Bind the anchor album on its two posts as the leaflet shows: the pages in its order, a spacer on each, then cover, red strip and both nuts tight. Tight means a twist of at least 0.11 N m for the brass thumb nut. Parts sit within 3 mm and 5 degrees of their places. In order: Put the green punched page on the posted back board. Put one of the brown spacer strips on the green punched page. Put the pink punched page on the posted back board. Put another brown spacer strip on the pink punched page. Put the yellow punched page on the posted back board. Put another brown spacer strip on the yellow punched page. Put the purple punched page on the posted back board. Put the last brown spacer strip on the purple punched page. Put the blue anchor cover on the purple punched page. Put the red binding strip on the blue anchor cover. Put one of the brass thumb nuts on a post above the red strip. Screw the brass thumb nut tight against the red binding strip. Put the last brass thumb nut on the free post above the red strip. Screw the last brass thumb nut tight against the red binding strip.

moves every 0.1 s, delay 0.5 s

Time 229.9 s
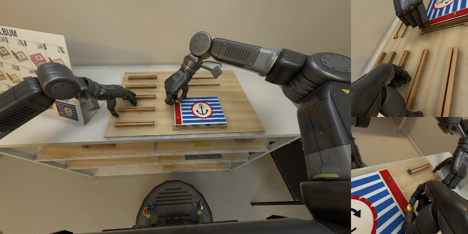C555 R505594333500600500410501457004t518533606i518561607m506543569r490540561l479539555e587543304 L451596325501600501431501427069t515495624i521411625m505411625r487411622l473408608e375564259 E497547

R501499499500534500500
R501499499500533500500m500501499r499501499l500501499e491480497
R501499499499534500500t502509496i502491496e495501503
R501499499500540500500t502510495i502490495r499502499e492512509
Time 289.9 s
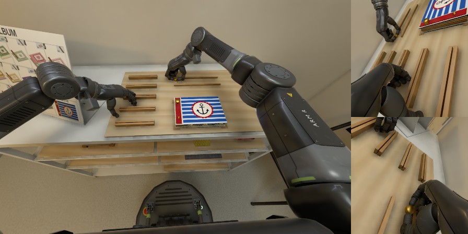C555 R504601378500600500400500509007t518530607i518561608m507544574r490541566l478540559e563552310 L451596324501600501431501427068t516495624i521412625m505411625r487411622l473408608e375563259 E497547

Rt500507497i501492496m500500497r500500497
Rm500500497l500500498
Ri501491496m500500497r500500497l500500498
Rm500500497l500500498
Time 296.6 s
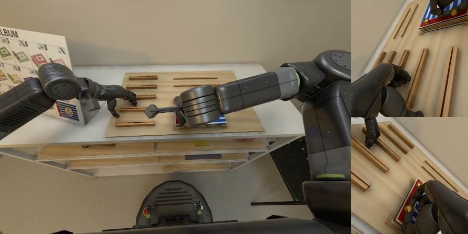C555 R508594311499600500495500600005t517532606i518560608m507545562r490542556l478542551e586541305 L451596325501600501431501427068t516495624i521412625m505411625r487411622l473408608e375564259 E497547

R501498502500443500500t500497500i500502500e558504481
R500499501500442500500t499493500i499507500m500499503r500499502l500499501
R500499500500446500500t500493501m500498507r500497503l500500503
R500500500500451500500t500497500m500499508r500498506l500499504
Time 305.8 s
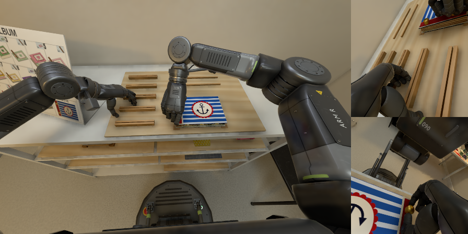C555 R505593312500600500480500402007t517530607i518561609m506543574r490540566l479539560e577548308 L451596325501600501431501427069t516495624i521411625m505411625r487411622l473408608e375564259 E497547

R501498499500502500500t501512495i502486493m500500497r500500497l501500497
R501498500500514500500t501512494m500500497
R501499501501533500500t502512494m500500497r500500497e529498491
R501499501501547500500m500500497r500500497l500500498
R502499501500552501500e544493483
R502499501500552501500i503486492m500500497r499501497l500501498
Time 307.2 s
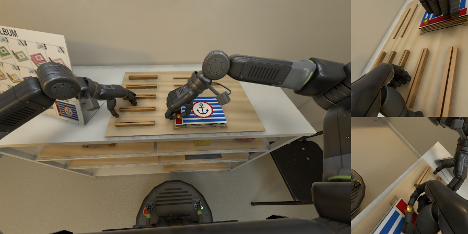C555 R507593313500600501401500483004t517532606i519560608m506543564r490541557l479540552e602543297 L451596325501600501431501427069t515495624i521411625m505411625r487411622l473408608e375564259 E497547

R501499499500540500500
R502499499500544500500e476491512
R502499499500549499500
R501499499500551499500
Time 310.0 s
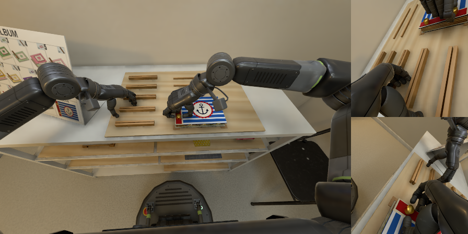C555 R507594313500600500401500486016t517525606i517569608m506544574r491540566l479539560e604541295 L451596325501600501431501427069t515495624i520412625m505411625r487411622l473408608e375564259 E497547

R500499499500463499500
hold
hold
hold
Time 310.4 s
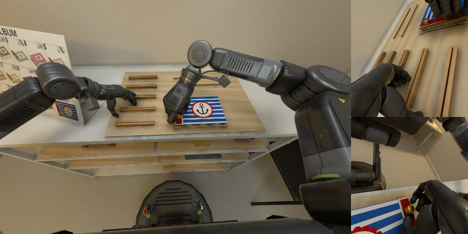C555 R506593313499600500441499419016t517525606i517569608m506544574r491541566l479539560e590550303 L451596325501600501431501427069t515495624i521412625m505411625r487411622l473408608e375564259 E497547

hold
Rt501506500i501495500
R500500499t501510500
Ri501495500
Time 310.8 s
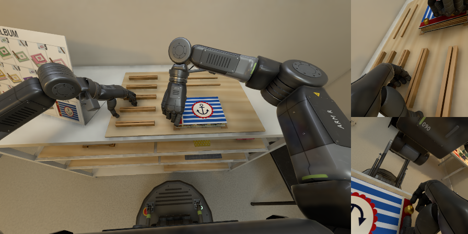C555 R505594313499600499480499402016t517525606i517569608m506544574r491541566l479539560e577549308 L451596325501600501431501427069t516495624i521411625m505411625r487411622l473408608e375564259 E497547

Rt500501500i500495500
Rt499494500i500495500
Rt500497498i500497498r500500499l500500499
Rt500504497i501494496m500500497r499500497l500500497
Rt501510495i502491494l501500497
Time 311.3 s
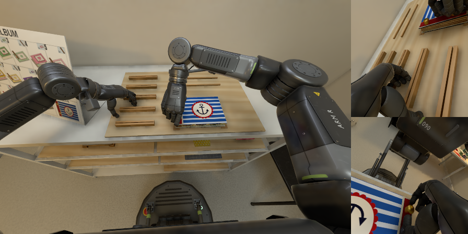C555 R505594313500600500480500402010t517529607i518565608m506544574r491541566l479539560e577549308 L451596325501600501431501427069t515495624i521411625m505411625r487411622l473408608e375564259 E497547

Rt501510496i502490495m500500497r500500497
Rt501505498i501494497m500500497r500500497l501501497
Rt500501500i500497499m500500497
R501499500500501500500m500500497r500500497
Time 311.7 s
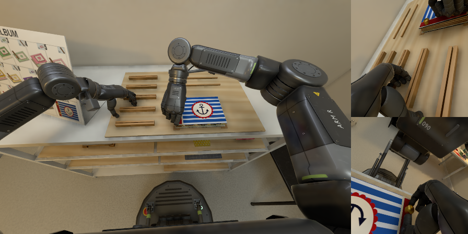C555 R505594312500600500480500402009t517528607i518561608m506544574r491541566l479539560e577549308 L451596325501600501431501427069t515495624i521411625m505411625r487411622l473408608e375564259 E497547

R501499500501512500500t500500499m500500497r500500497l500500498
R501499500501532500500t500504499i501493498m500500497l500500498e529498492
R502499501500546501500
R502499501500552501500t501505498i501493497m500500497r500501498l500501498e543495484
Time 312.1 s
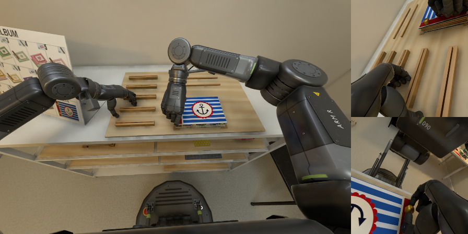C555 R505594313500600500480500402005t517532605i518560607m506544571r490540563l479539556e577549308 L451596325501600501431501427069t515495624i521411625m505411625r487411622l473408608e375564259 E497547

R502499501500552501500t501506497i501492496
R502499501500552501500t502507496i502490495m500501498r500501498
R502499501500551501500t501509496i502489494m500501498r500501499l500501499e533484480
R501499500500547501500t501510495i502488493
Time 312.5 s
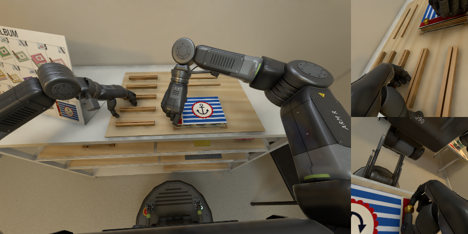C555 R505594313500600501462501408005t517532605i518560607m506544567r490540559l479540553e582549307 L451596325501600501431501427069t516495624i521411625m505411625r487411622l473408608e375564259 E497547

R501499500500543501500t502511495i503486493r499501499e517470485
R501499500500540501500r499501499
R501499500500538500500
R501499499500538500500i500487492e497479497
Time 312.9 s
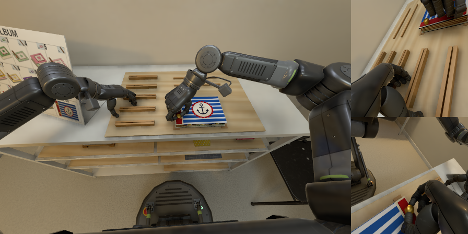C555 R506594313500600500410501457005t517533606i518560608m506544564r490541557l479541552e599546299 L451596325501600501431501427069t515495624i521411625m505411625r487411622l473408608e375564259 E497547

R501499498500538500500
R501499498500540500500
R501499498500544499500
R500499499500549499500e464490519
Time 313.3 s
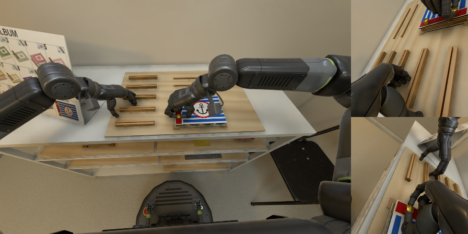C555 R507594314500600501402500518005t517533606i521560608m506545562r490542556l478542551e606535293 L451596325501600501432501427069t515495624i520411625m505411625r487411622l473408608e375564259 E497547

R500499499500551500500 Le499500499
R500499499500552500500
R500499499500553499500e443490518
R500499498500552498500t504510495
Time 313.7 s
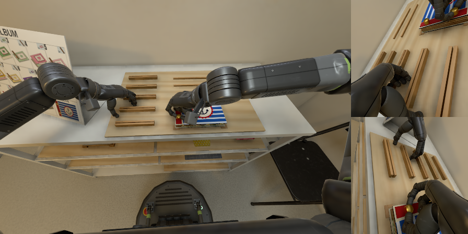C555 R508594313500600500425500566004t516533606i523559608m506545562r490542556l478542551e603530294 L451596325501600501431501427069t515495624i521411625m505411625r487411622l473408608e375564259 E497547

R500499499500538498500t502505498i498494497
Rt500499500i500500501
R500499501500488499500i501501500
R501500501500462499500t500498500i501502500e535499491
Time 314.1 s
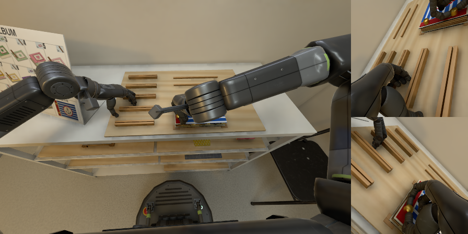C555 R508593311499600500484500599004t516533606i523559608m506545562r490542556l478542551e588525301 L451596325501600501431501427069t515495624i520411625m505411625r487411622l473408608e375563259 E497547

R502500501499446500500t501498500i501502499
R502500501499442500500t500496500i499505500m500500502r500499501l500499501
R501500500500444500500t500492500i497508500m500499506r501497503l500500503e554513479
R500499500501448500500t500494500i495506500m500499509r500498506l500499504e541504479
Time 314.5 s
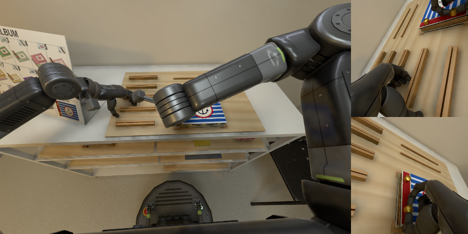C555 R508594311500600500535500594005t516532607i522560609m506545562r490542556l478542551e573525305 L451596325501600501431501427069t515495624i521411625m505411625r487411622l473408608e375563259 E497547

R499499500500453500500t501498500m500499508l501497504
R499499500500458500500i497501499m500500506l501498505e520500488
R499499500500460501500i498500499r500500502l500500503
R499498501500462501500r500500502l500500503
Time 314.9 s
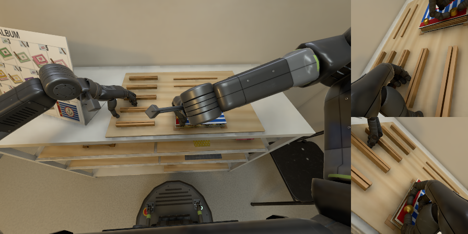C555 R508594312500600500472501596009t516529607i524562608m506545563r490542556l478542551e591527300 L451597325501600501431501427069t515495624i521411625m505411625r487411622l473408608e375563259 E497547

R499499501500463501500r500500502e505521503
R499499500500462501500r500500502e502537508
R500500499500461500500r500500502l501500501e495543512
R500499499500457500500r500500502
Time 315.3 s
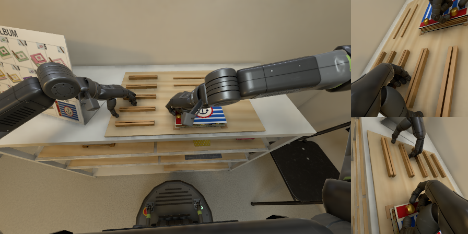C555 R508594312501600500419501558016t517525607i519568608m506543572r490540562l478539556e603528293 L451596325501600501431501427069t515495624i521411625m505411625r487411622l473408608e375563259 E497547

R499499499500451500500
R499499499500446500500
R499500498500442500500e456510522
R499500498500441500500
